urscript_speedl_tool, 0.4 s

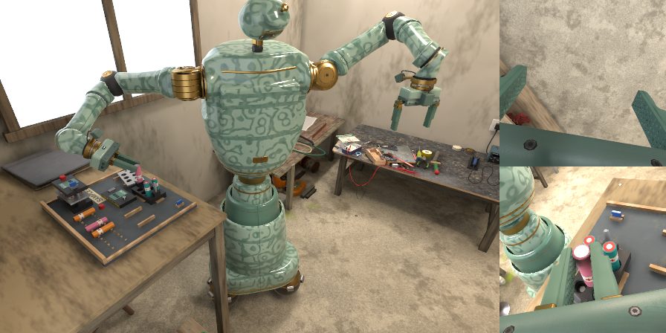R -386 502 866, 89 46 1, -3 8 -100, 17. L 522 377 912, 0 100 0, 98 0 20, 110. Base. Camera 629, 0 50 86, 100 0 0

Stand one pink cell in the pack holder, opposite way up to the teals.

speedl(in_tool([-0.027, -0.024, 0.095, 0.05, 0.07, -0.18]), a=5) # right
rq_move(255) # right
speedl(in_tool([0.000, 0.000, 0.000, 0.00, 0.00, 0.00]), a=5) # left
rq_move(0) # left
set_base([0.000, 0.000, 0.000])
